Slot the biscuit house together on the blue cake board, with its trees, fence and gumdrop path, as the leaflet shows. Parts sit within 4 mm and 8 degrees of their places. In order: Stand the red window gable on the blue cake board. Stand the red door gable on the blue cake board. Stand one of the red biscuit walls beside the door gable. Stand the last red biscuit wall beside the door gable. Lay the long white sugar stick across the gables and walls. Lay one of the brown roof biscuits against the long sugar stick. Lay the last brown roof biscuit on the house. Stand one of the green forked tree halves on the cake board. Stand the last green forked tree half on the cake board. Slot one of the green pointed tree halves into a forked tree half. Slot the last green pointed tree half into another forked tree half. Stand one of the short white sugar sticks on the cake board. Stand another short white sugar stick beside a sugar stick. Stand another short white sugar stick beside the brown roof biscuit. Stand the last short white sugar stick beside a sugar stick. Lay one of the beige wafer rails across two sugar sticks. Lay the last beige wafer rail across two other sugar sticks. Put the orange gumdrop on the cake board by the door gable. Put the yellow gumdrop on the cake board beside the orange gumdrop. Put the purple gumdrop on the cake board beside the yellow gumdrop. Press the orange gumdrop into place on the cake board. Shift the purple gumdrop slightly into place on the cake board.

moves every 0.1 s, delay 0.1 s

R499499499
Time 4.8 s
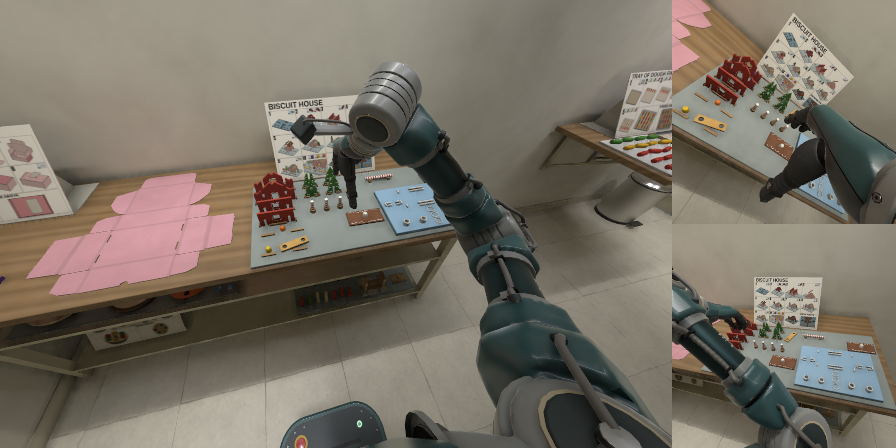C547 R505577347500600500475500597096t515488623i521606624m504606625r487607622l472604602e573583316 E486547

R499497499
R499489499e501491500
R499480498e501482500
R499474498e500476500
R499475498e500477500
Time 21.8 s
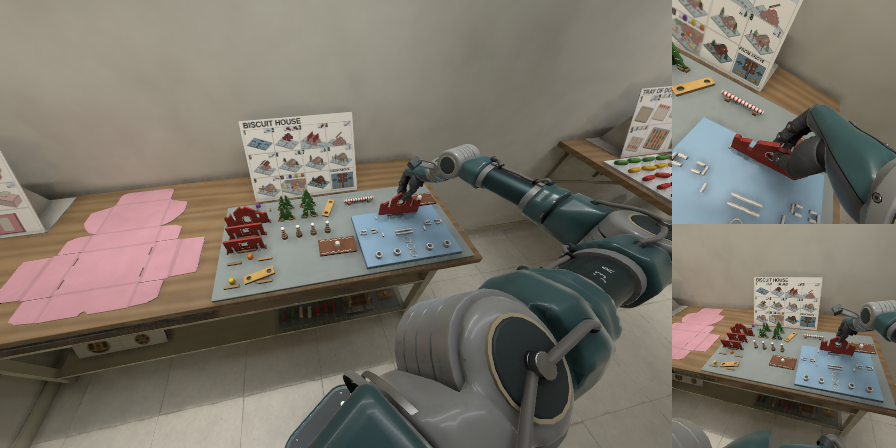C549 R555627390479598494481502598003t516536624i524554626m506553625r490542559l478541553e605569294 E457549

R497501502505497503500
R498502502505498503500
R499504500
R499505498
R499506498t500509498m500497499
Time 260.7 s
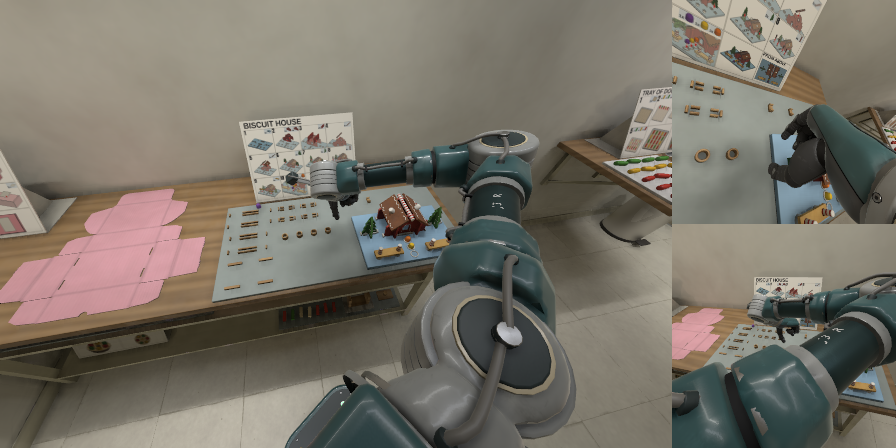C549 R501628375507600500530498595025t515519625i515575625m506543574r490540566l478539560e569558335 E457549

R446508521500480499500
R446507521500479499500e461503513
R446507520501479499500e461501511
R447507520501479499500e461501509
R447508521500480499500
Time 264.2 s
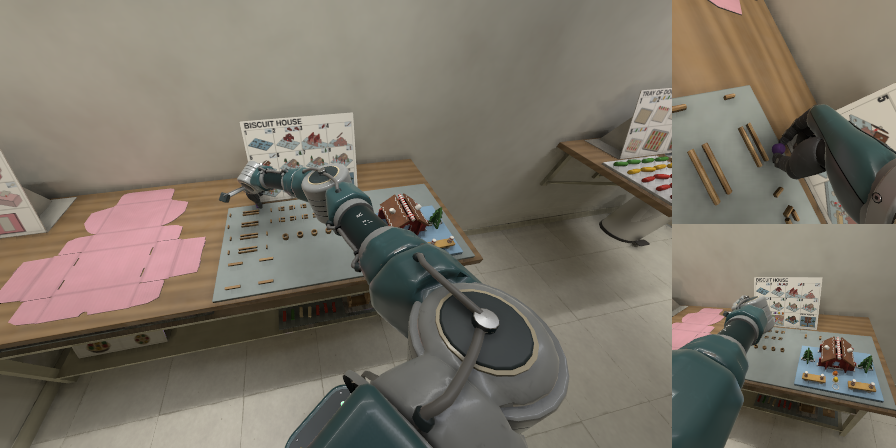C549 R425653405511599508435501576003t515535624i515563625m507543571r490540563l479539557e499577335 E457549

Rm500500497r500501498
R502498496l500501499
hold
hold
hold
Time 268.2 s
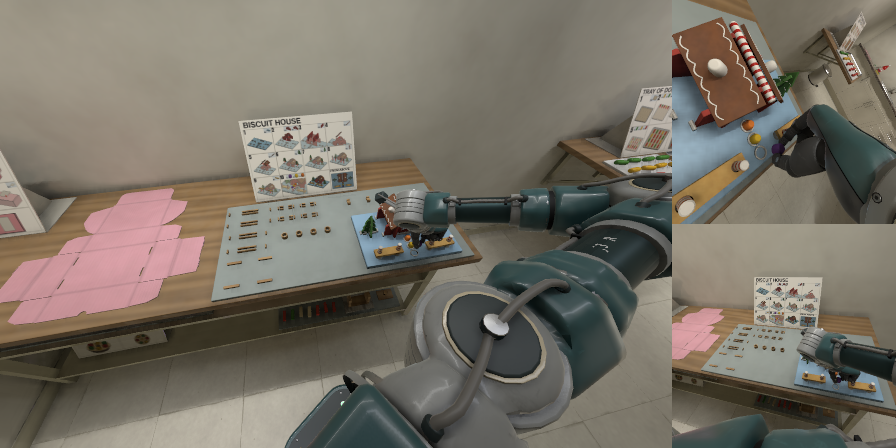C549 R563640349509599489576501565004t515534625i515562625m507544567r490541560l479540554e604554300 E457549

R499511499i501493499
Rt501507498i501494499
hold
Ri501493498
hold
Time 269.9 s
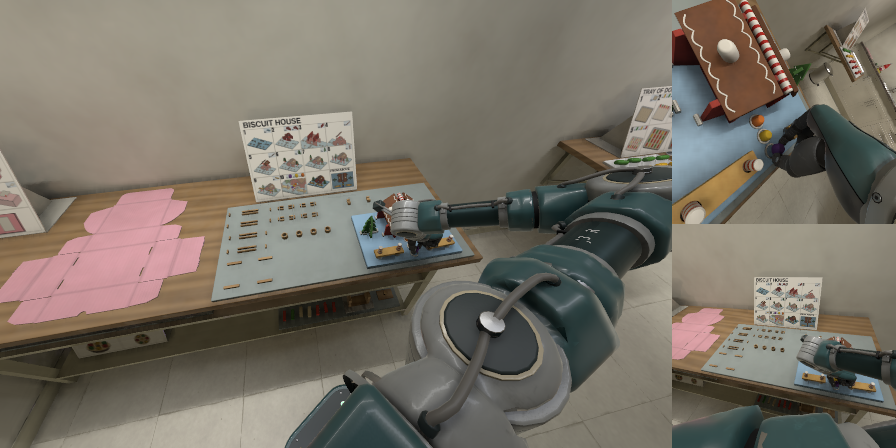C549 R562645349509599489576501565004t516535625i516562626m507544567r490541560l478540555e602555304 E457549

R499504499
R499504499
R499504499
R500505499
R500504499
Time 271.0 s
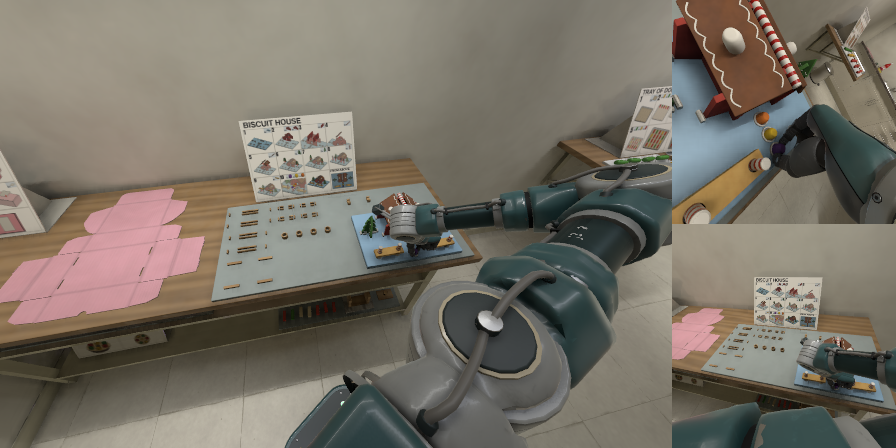C549 R562648349509599489576501565004t515534625i515563626m507544567r490541560l478540555e601555306 E457549

Rt500498500i500502500
Rt500497500i500503500
Rt501492500i500507500m500500502r500500501l500500501
Rt501491499i500510499r500499503l501499502
Rt500494499i499507499r500499504l501499503
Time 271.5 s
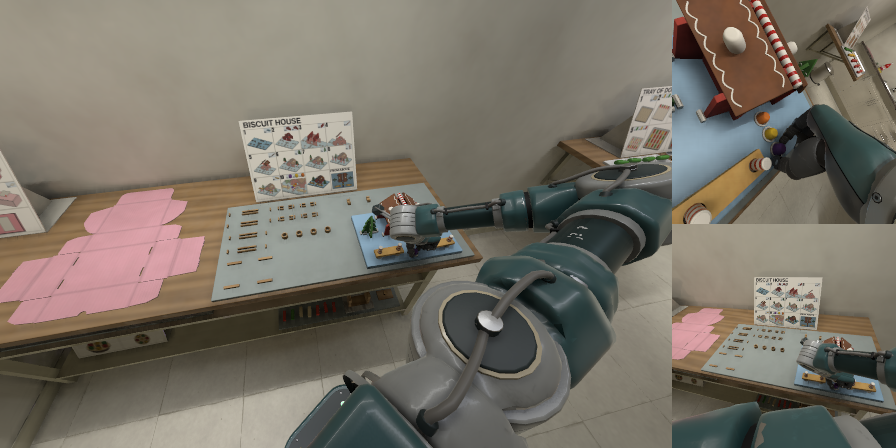C549 R562648349509599489576501565010t515530625i515567626m507544568r490541561l478540555e601555306 E457549

Ri500503500m499499505r500499503
Ri500497500r500500502l500500502
Rr500500502l500500502
hold
Ri500498500
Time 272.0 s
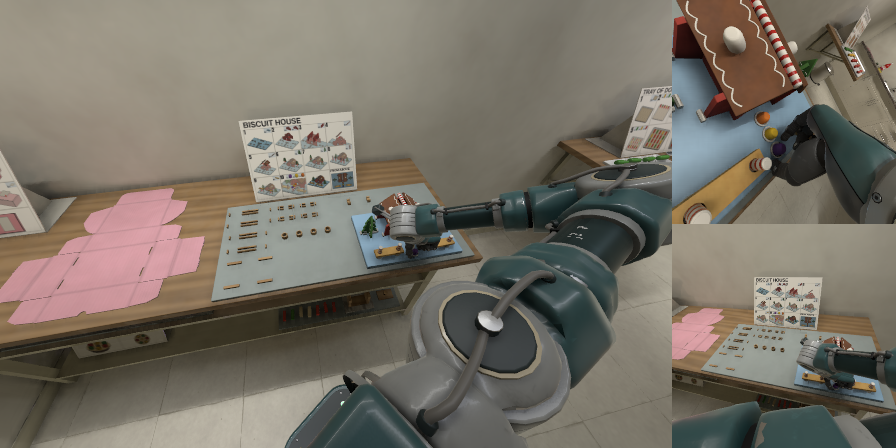C549 R562648349509599489576501565018t515524624i515571625m506543573r490540565l479539559e601555306 E457549

hold
Rt500497500i500502500
R500494499t500492500i500508500
R500486499t500491500i500509500
R499478498t500493500
R499473498
R500469498501504501500
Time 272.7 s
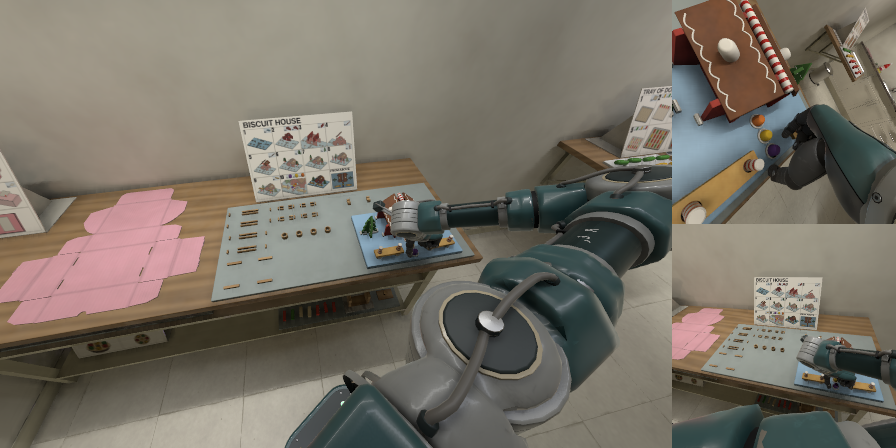C549 R562644349509599489576501565030t515516624i515578625m506543574r490540566l479539559e602554303 E457549

R501468498503509501500
R501475497504514502500e506504490
R501485496505517502500
R507490494505519503500
R516490491505519503500
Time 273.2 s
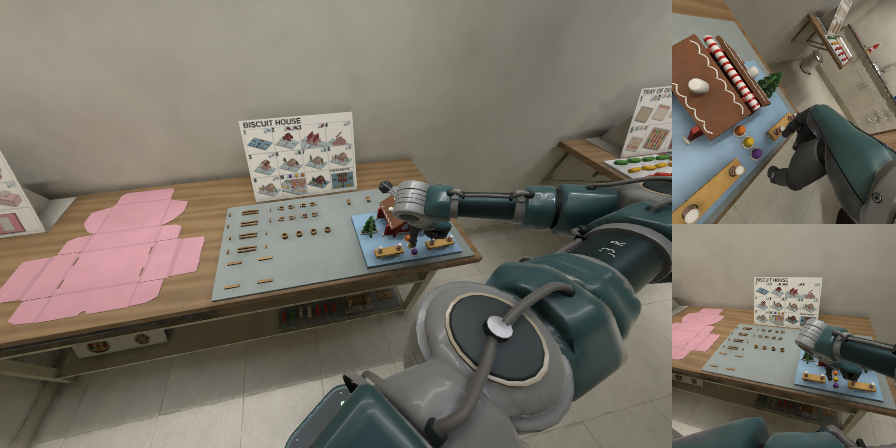C549 R562631348504600494587500549032t515515624i515579625m506543574r490540566l479539559e605555297 E457549

R528484486505517503500
R539478482504512502500
R542476481502508501500e516497447
R539478483
R530483488500502500500
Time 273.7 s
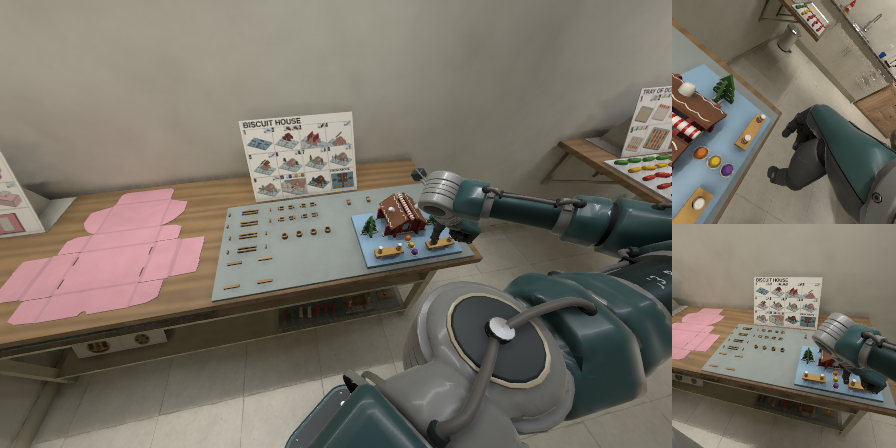C549 R577622343499600500596501529032t515515624i515579625m506543574r490540566l479539559e611553280 E457549

R523487491
R513492495
hold
R500499500
hold
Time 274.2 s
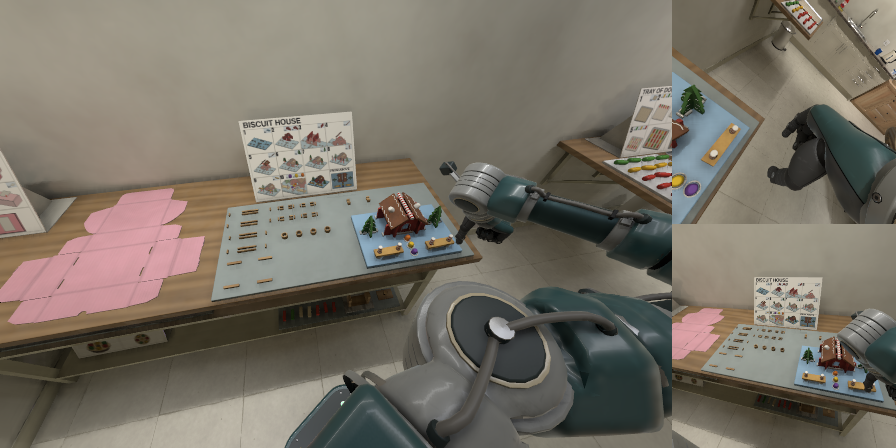C549 R587617339499600500596501527032t515515624i515579625m506543574r490540566l479539559e613552268 E457549

hold
R494502502502500500500t500504500i499496500
R488506505505501501500i500497500
R480511509508502502500t500507500i500494500m500500497r500500497l500500498
R475515512510502502500t500501500i500499500m500500501r499500500l501500500
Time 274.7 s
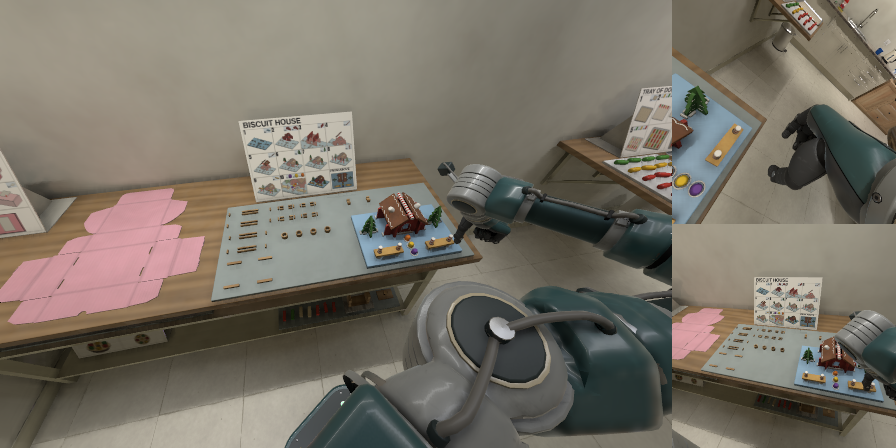C549 R584618340498600504597501526027t515518624i515576625m506543574r490540566l479539559e613553270 E457549

R469520516513503503500t500504500i500495500m500501500r500500499l500500499
R464524519516503503500t500499500i500501500m500501502r500500502l500500501
R463527521516503504500r500500501
R464529522515503503500m500500501
R472529521512503503500e485510540
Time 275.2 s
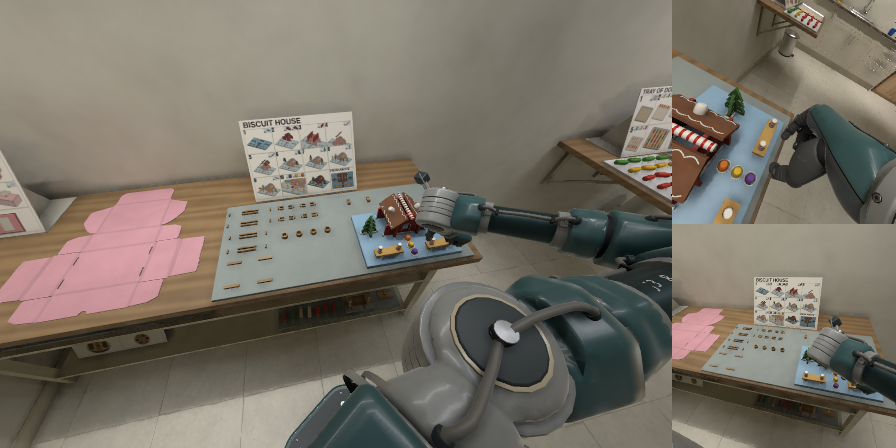C549 R570628349494597525598500522025t515520624i515575625m506544574r490540566l479539559e611556284 E457549

R478527519509502502500e485510535
R488522514e488504526
R493516510502500501500e490500519
R497509505e495500509
hold
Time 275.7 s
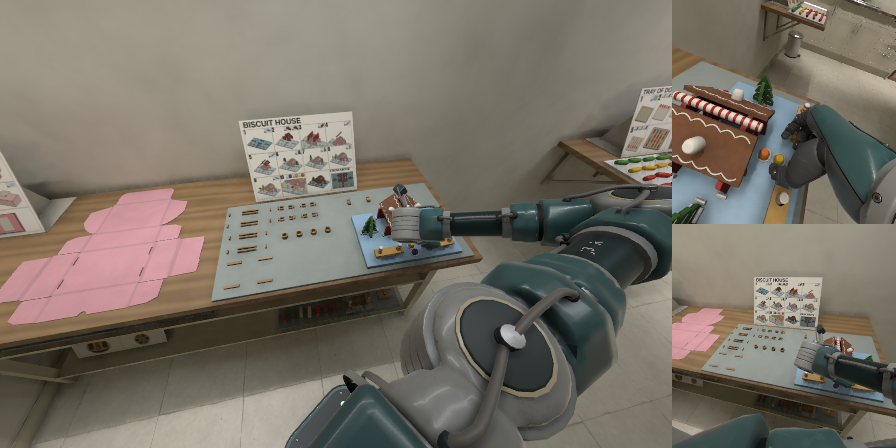C549 R561641358492592538598501519025t515519624i515575625m506544574r490540566l479539559e604559300 E457549

R500500499
hold
hold
hold
R498504506t500503500i500498500
R496509513t500505500i500495500
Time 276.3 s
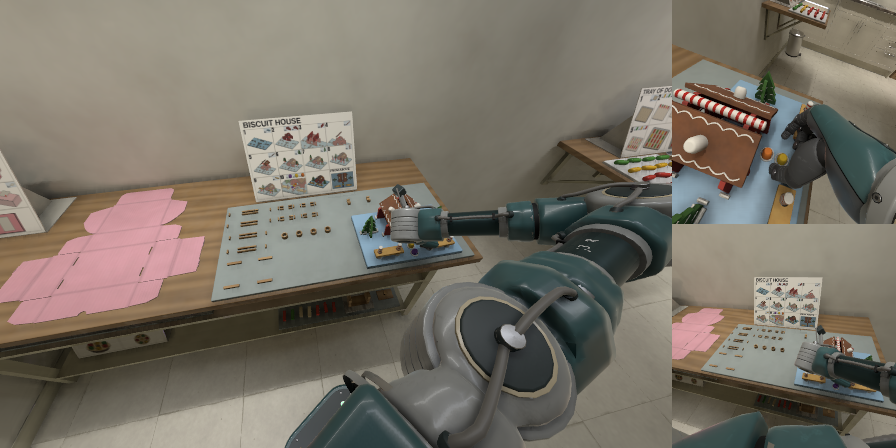C549 R561641359491592538598502519025t515519624i515575625m506544574r490540566l479539559e603559302 E457549

R496513512
R497513506t500504500i500495500
R499510501500500499500t500503500i500495500
R500506500t500503500i500495500
R500503499t500504500i500495500
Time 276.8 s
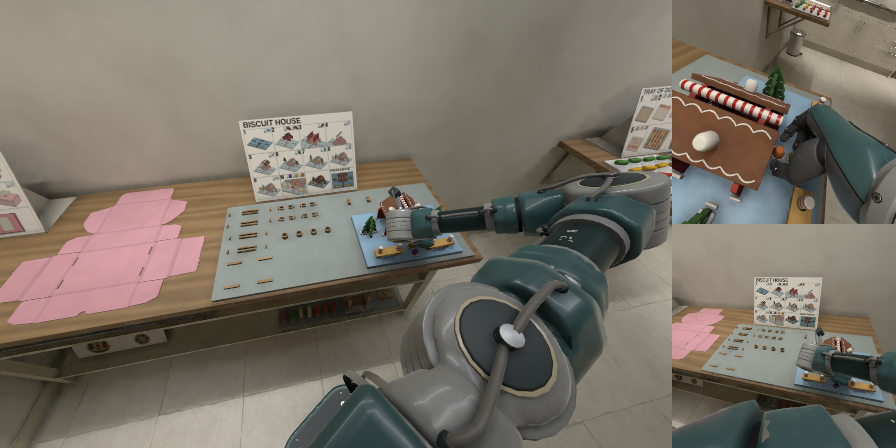C549 R560647363492592538598501519017t515525624i516569625m506544574r490540566l479539559e599559307 E457549

Rt500504500i500495500
Rt500504500i500495500
R499499499t500504500i500495500
Rt500504500i500495500
Rt500504500i500494500
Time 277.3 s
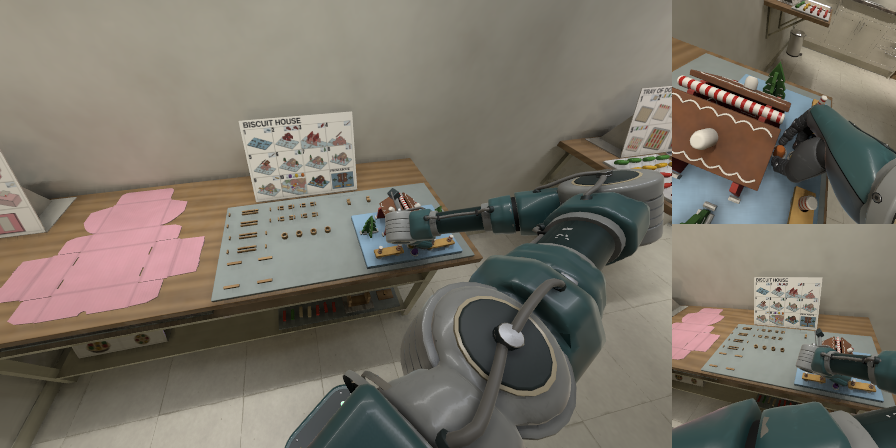C549 R560648363492592538598501519007t515531624i516562626m506544574r490540566l479539559e599559308 E457549

Rt500501500i500497499
Rt500505499i501493498m500500499r500500499l500500499
Rt500506498i501493497m500500497r500500497l501500497
R499499499t500508498i501492498
R499497499m500500497r500500497
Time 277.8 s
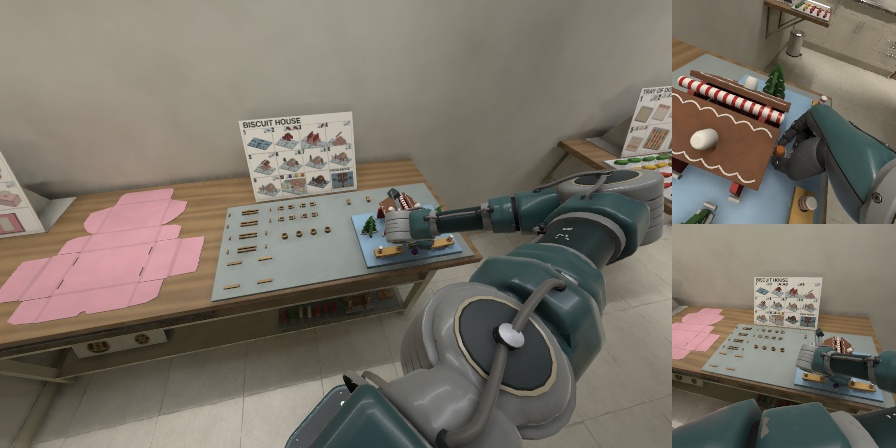C549 R560648363492592538598501519005t515532624i516560626m506544573r490540564l479539558e599559308 E457549

R500497499t501506498i501493498m500500497r500500497l500500498
R501498499t501505499i501495499m500500497
R502500499m500500497r500501498l500501498
R501501499l500501499
R500502499
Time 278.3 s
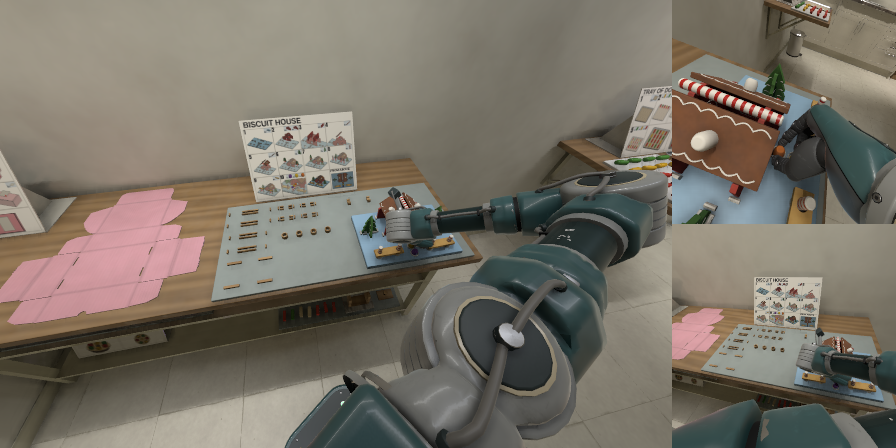C549 R560647363492592538598501519006t515531625i516560626m506544569r490540561l479539555e599559307 E457549

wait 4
R500500499
hold
hold
Rt500503499i500497499
Rt499500500i500501500
Rt500499500
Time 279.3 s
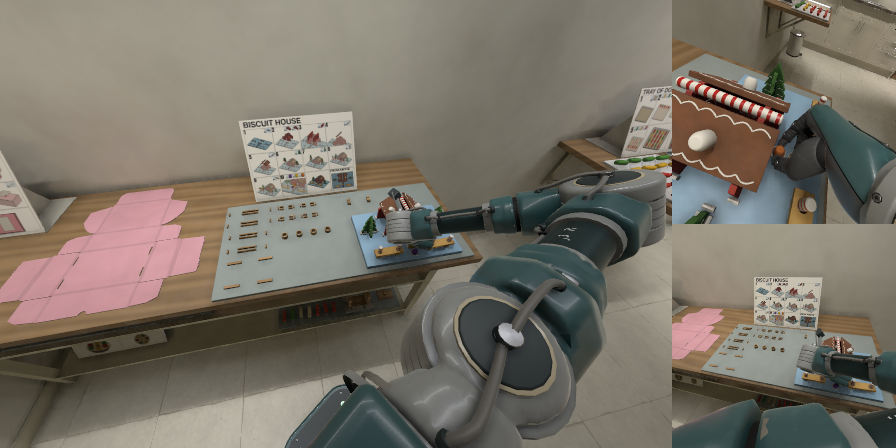C549 R560648363492592538598501519006t515531625i516560626m506544568r490541560l478540554e599559308 E457549

R500499498t500498500i500502500
Rt500498500i500502500
Rt500497500i499503500
Rt500493500i499509500m500500502r500500502l500500502
Rt500495500r500500504
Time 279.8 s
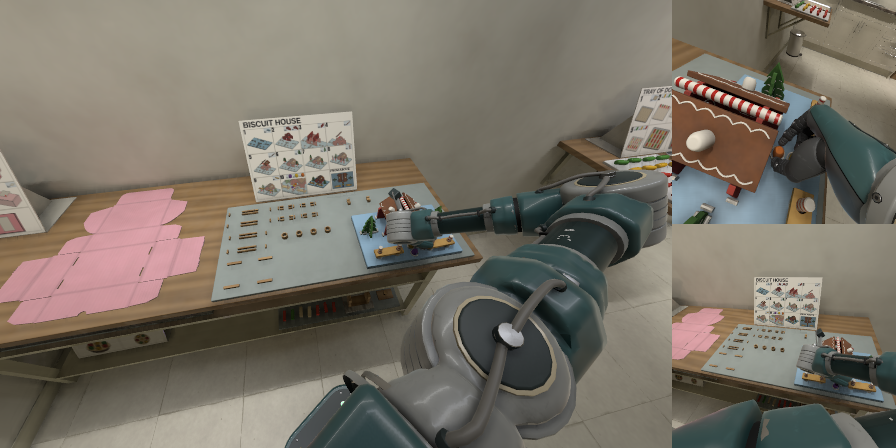C549 R560648362492592538598501519012t515527625i515564626m506544568r490541561l478540555e599559307 E457549

Rt500497500i500505500m500500502r500500504
Rm500500502r500500502l500500502
Rm500500502r500500502
Rm500500502l500500502
Rm500500502
Rm500500502r500500501
Rm500500502l501499501
Rm500500502
hold
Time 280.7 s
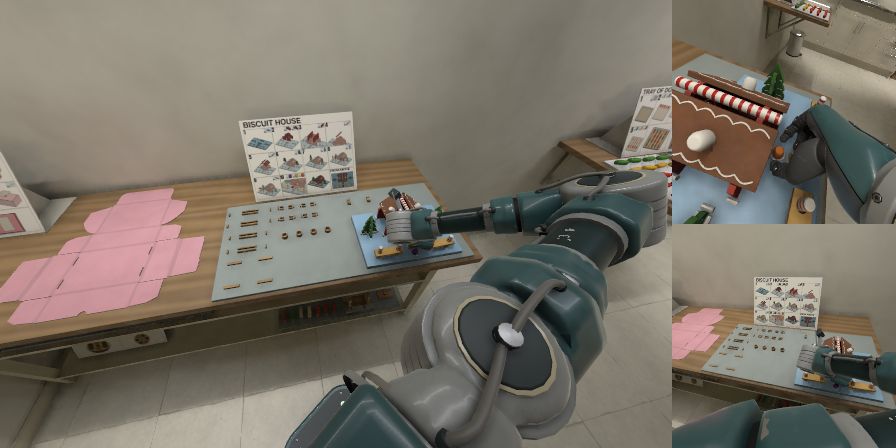C549 R560648362492592538598501519018t515524625i515570626m506544574r490540566l479539559e599559307 E457549

hold
R500494496
R501488492
R502481487
R502479485
R502481486497497499500
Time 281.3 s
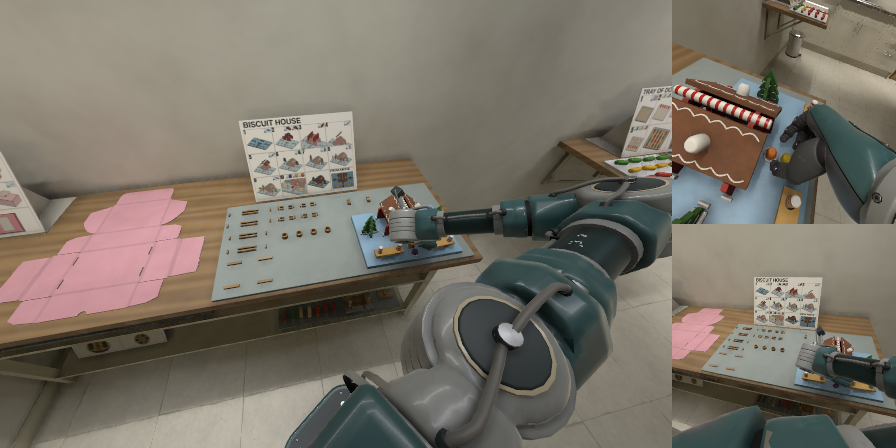C549 R561643359492592538598501519018t515524625i515570626m506544574r490540566l479539559e602559303 E457549

R502485488493493497500
R501491491490490495500e506500488
R501496493489488494500
R500499495488487494500
R500500495487487494500
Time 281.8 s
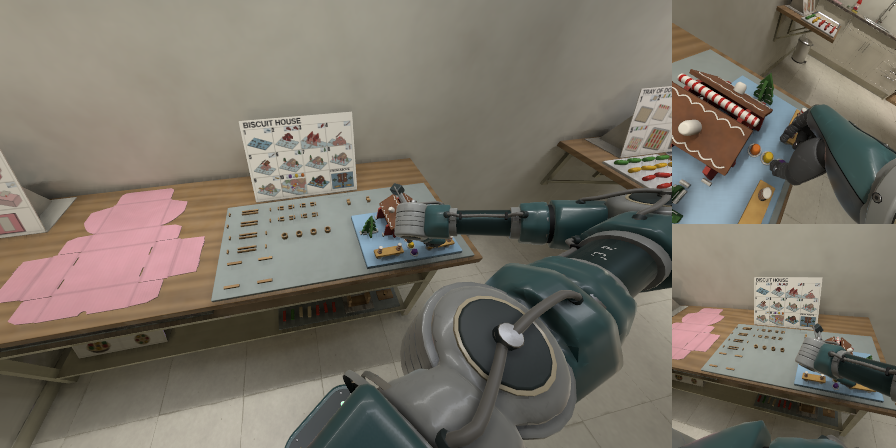C549 R562638354494598521593498536018t515524625i515570626m506544574r490540566l479539559e606558296 E457549

R499501495487487494500
R499501496488487494500
R499502496488487494500
R499502497488488494500
R499503497489489495500
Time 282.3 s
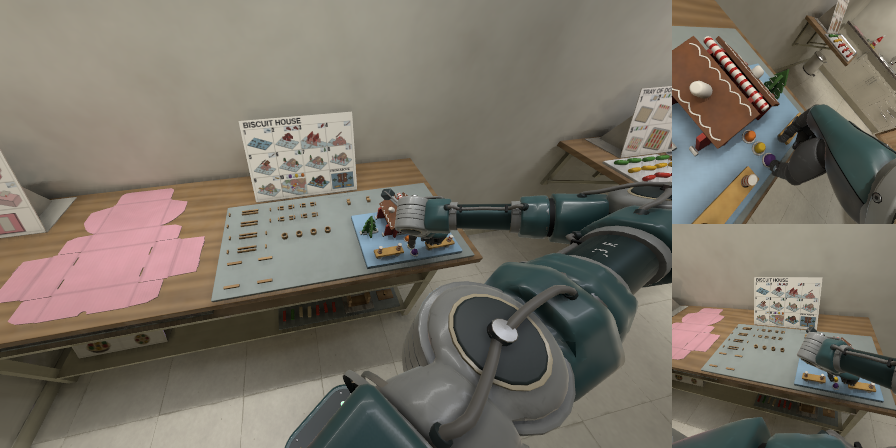C549 R562639351502600501584498554018t515524625i515570626m506544574r490540566l479539559e605557297 E457549

R499503497491491496500
R499506497494493497500
R499507498496495497500
hold
hold
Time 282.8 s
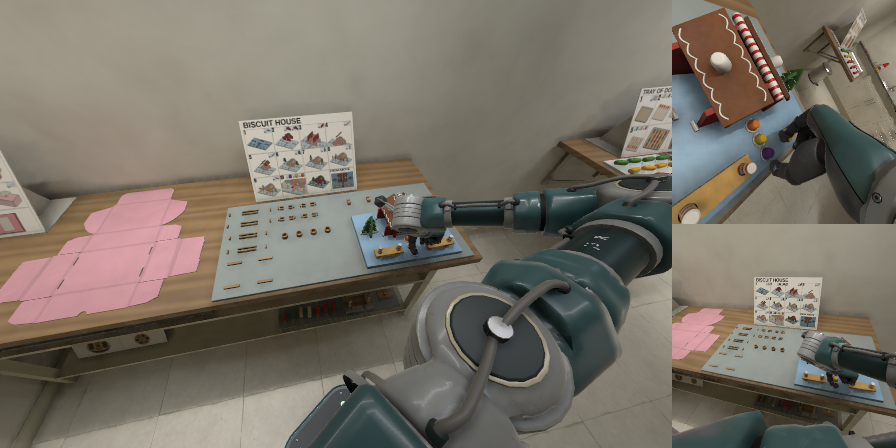C549 R562641350509599489576500565018t515524625i515570626m506544574r490540566l479539559e603556301 E457549

hold
R500504499
R499510499500500501500
R499513499
R499513499
R499510499
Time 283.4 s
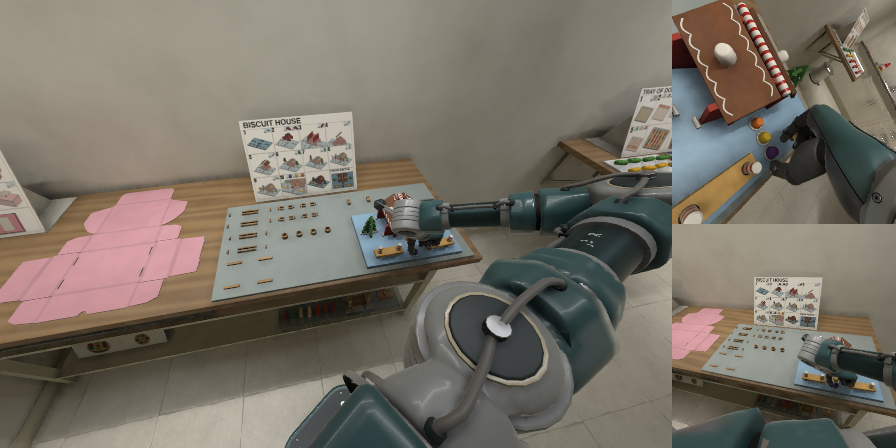C549 R562645350508599489576501565018t515524625i515570626m506544574r490540566l479539559e602556303 E457549

R500506499
hold
hold
R499500499
hold
hold
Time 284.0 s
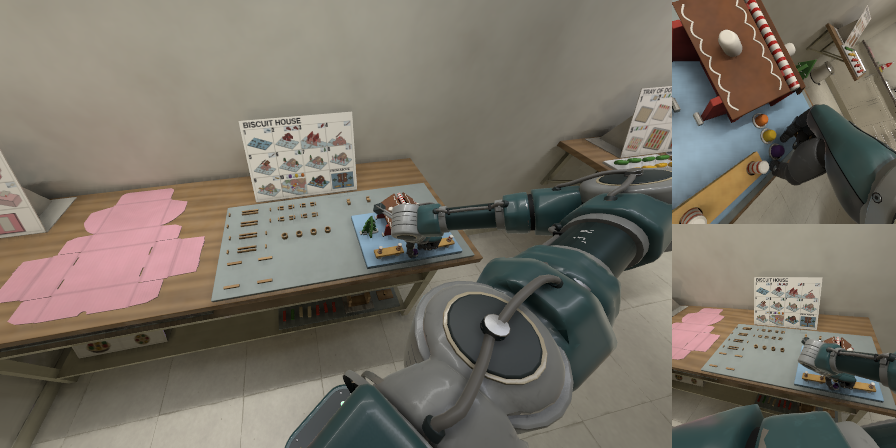C549 R562648350508599489576501565018t515524625i515570626m506544574r490540566l479539559e601556304 E457549

Rt500506499i500492499
hold
Rt500506500
Ri500495500
Rt500503500i500496500
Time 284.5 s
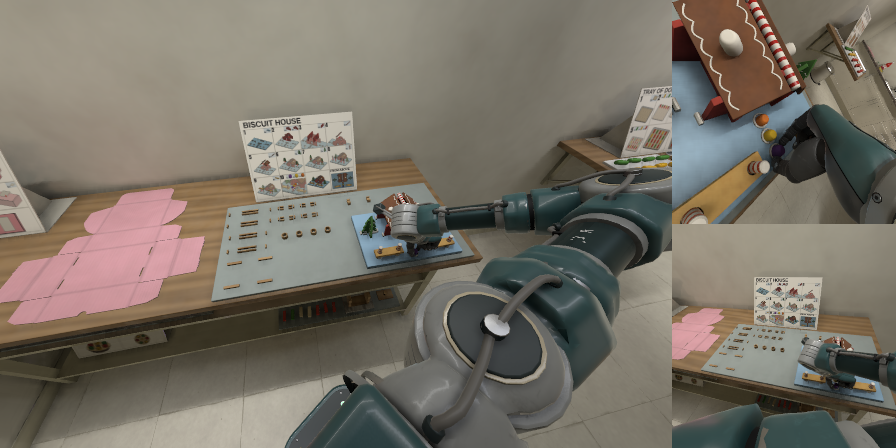C549 R562648350508599489576501565008t515530624i516562625m506544574r490540566l479539559e601556304 E457549

Rt500504500i500496500
Rt500503500i500500499
Rt501504499i501495499m500500499r500500499
Rt500506498i501492498m500500497r500500497l500500498
R499499499
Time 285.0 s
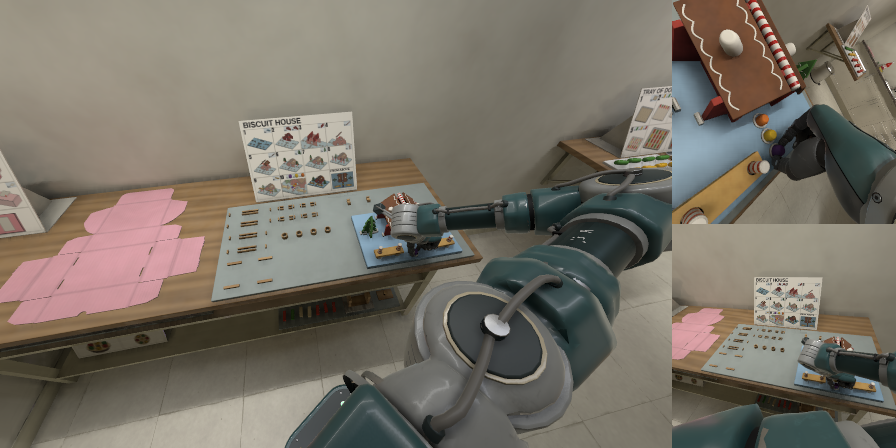C549 R562648350508599489576501565006t515531625i516560626m506544574r490540566l479539559e601556304 E457549

R499497499t500507498i501492498m500500497r500500497l501500497
R500497499m500500497r500500497
R502497498t501507498m500500497r500500497l501501498
R502500498m500500497r500500497l500500498
R501502499
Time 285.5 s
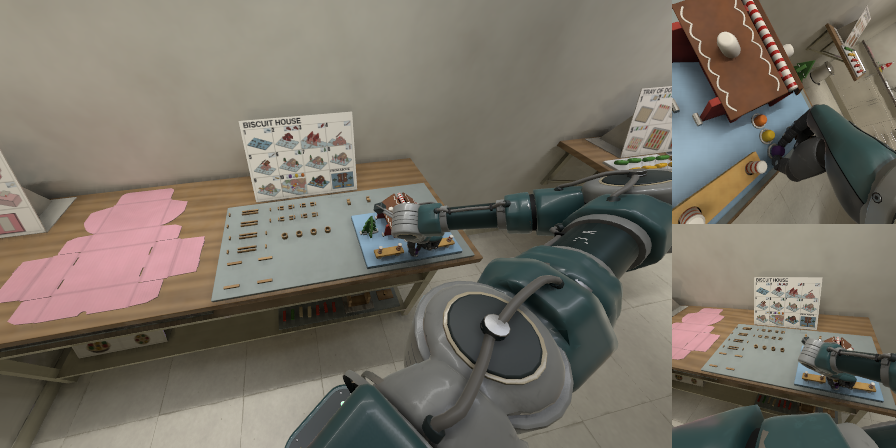C549 R563647349508599489576501565005t515531624i516559626m506544569r490540561l479540555e602556303 E457549

R500503499m500500497r500501498l500501498
hold
hold
Rm500500499r499501499
hold
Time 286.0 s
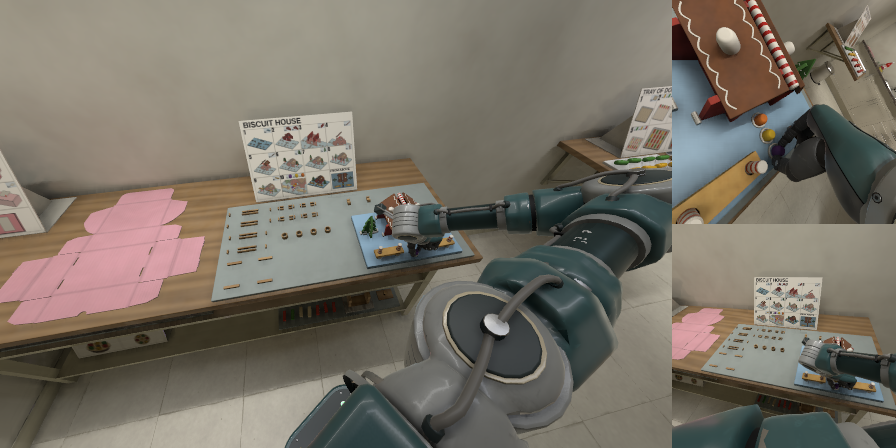C549 R563648349508599489576501565005t515531624i516559626m507544566r490541559l479541553e602556304 E457549

Rt501505499i501495498
R499499499t500502500i500498500r501500500
Rt500499500i500501500
Rt500499500i500501500
Rt500498500i500502500
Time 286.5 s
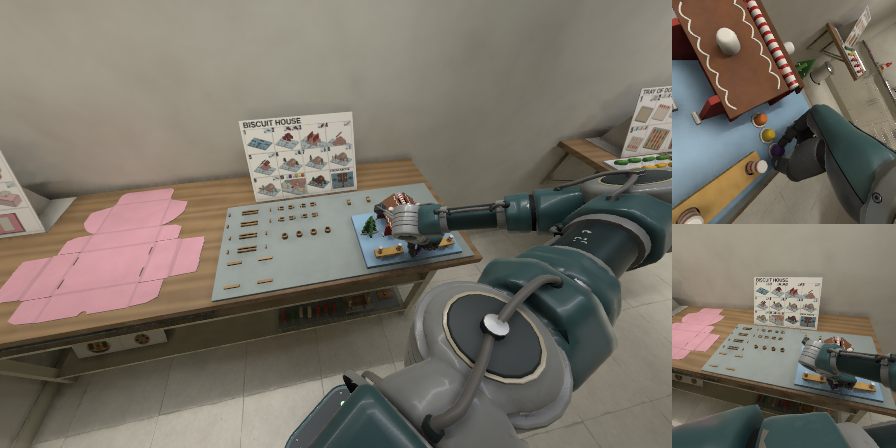C549 R563648349508599489576501565007t515530625i516560626m507544566r491542559l479541553e602556304 E457549

Rt500498500i500502500
Rt500495500i499507500m500500502r499499501l500500501
Rt500494500i499508500r499498503l500498503
Rt500497500m500500502r500498503
Rt500499500m500500502r500498503l500498503
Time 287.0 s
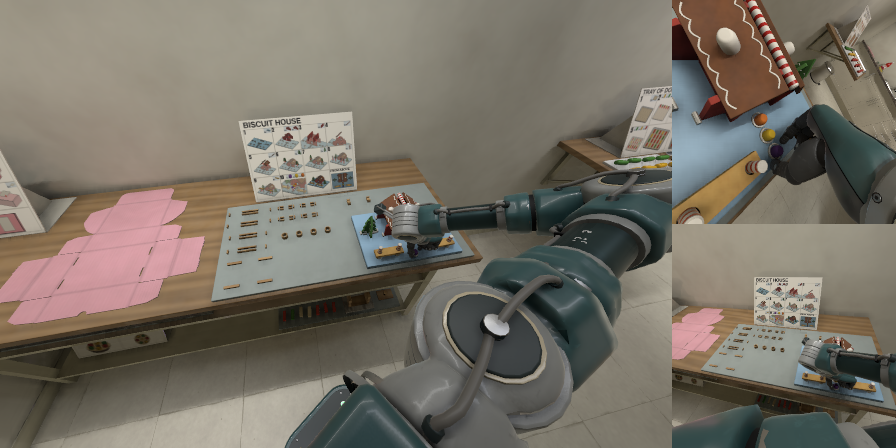C549 R563648349508599489576501565017t515524625i515569626m507544567r490540561l479539555e602556304 E457549

R500499499m500500502r500500502l500499502
Rm500500502r500500502
Rm500500502r500500502l501500502
Ri500500499m500500502r500500502
Rm500500502
Rm499500502r500501501l500501501
Rm499500502
Rm500500502r500501501
Rm500500502
hold
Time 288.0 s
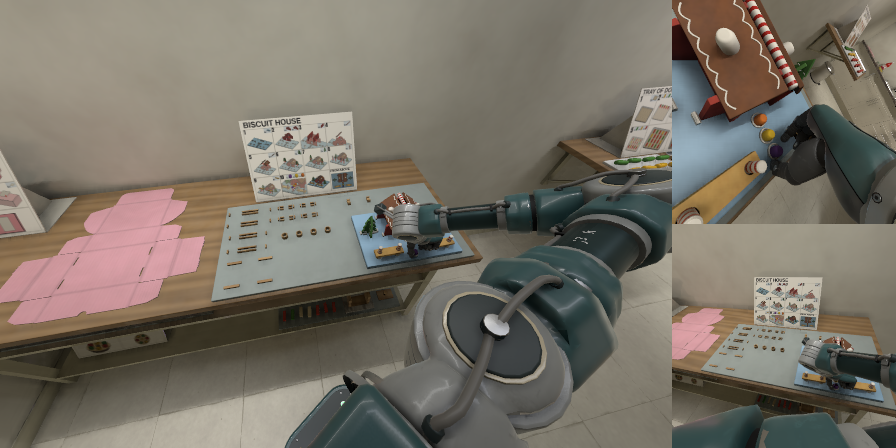C549 R563648349508599489576501565018t515524625i515570625m506544573r490540566l479539559e602556303 E457549

R499496499t500494500i500505500e502502497
R499488499t500490500i500509500e504502493
R500480499e507501488
R500473499e508501486
R499470498500502500500
R499469498502507501500
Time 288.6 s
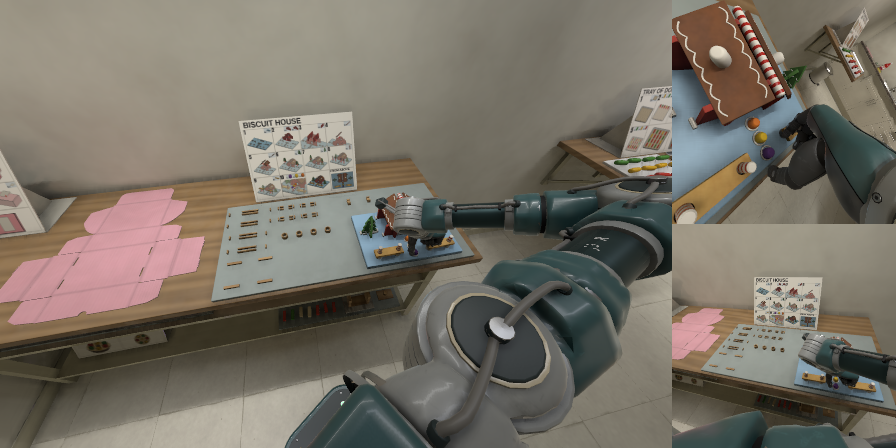C549 R563641349508599489576501565031t515515625i515579625m506544574r490540566l479539559e604556299 E457549

R500474497503513502500
R500484496504517502500
R504490494505519502500
R511491492505519502500
R524486487505517502500
